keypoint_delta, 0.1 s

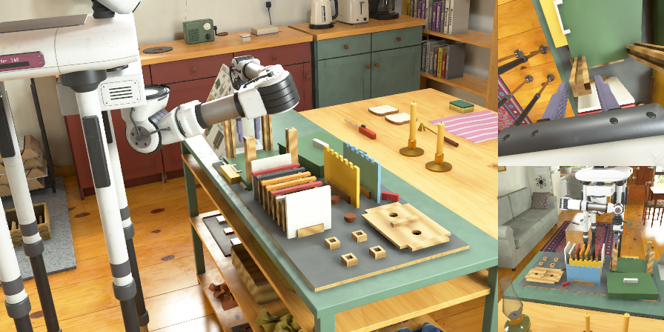R -43 617 1696, 0 100 1, 94 0 33, 44. Base. Camera 807, -3 39 92, 100 7 0

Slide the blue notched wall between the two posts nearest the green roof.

R512459497510500504489500497 B500500500
